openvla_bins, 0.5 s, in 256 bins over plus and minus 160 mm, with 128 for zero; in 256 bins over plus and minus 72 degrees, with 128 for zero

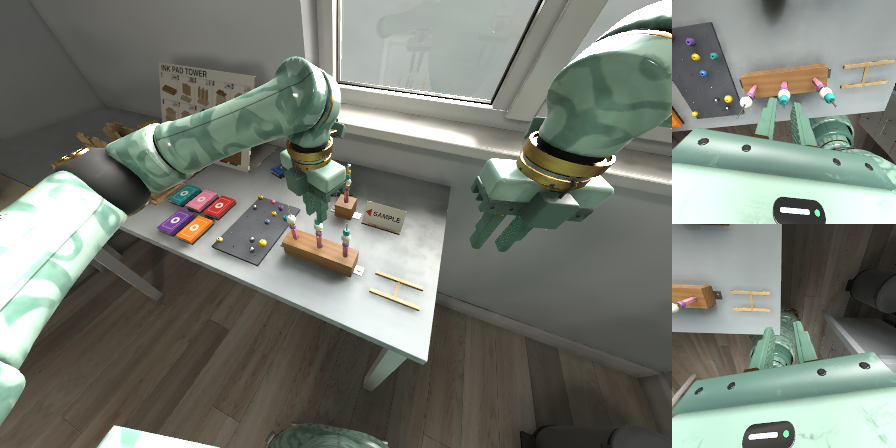R 230 24 333, -1 67 74, 99 11 -9, 26. L -39 -24 447, 0 66 75, 73 51 -46, 21. Base. Camera 476, 0 -67 -74

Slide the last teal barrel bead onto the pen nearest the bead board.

128 128 128 128 128 128 61 91 91 149 128 114 112 49 128 128 128
